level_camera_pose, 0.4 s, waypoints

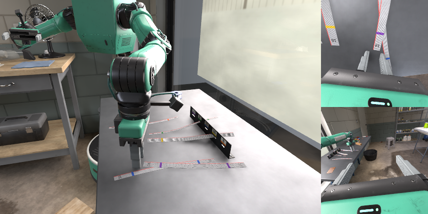R -613 63 894, 39 10 -92, -91 -9 -39, 110. L -57 306 379, 0 100 1, -9 0 -100, 27. Camera 1173, 0 41 91, 100 1 0
R347516474539510408409491461110 L486577345500600501491500400027

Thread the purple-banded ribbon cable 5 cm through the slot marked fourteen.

L490578344
